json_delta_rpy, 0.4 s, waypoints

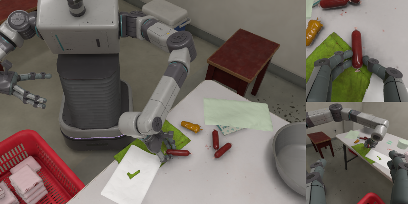R 643 -69 254, -2 95 -32, 99 6 12, 126, tips 0 -75 146, 12 74 147, -12 74 147. L 756 359 22, -6 59 -80, 97 -17 -19, 19, tips 0 19 145, 12 -16 147, -12 -17 147. Camera 1363 205 948, -68 9 -73, 8 100 4

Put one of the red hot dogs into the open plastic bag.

{"right": {"position": {"x": -0.2, "y": 0.0, "z": 0.2}, "rotation": {"roll": 0.0, "pitch": -0.1, "yaw": 0.0}}, "left": {"position": {"x": -0.4, "y": 0.9, "z": 8.4}, "grip": 0.03, "thumb": {"thumb_x": 0.0, "thumb_y": -5.6, "thumb_z": -1.8}, "index": {"index_x": 0.0, "index_y": 5.2, "index_z": -1.6}, "middle": {"middle_x": 0.0, "middle_y": 3.5, "middle_z": -1.2}}}
